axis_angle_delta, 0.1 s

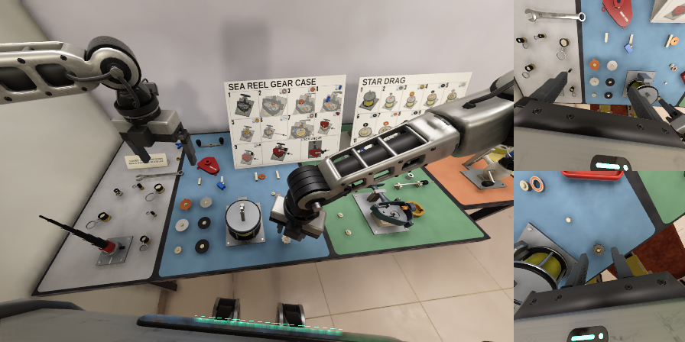R 289 -70 854, -1 0 -100, -33 -95 0, 42. L 396 244 1000, 0 0 -100, 0 -100 0, 110. Base. Head 4 50. Camera 117 6 1305, 64 4 -77, 7 -100 0

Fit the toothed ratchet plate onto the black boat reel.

right position: -0.2 0.5 -0.8; rotation: 0.05 -0.71 -0.71 0.7
left position: 0.5 2.6 -1.4; rotation: 0.79 -0.56 0.24 0.2
base: 0.0 0.0 0.0
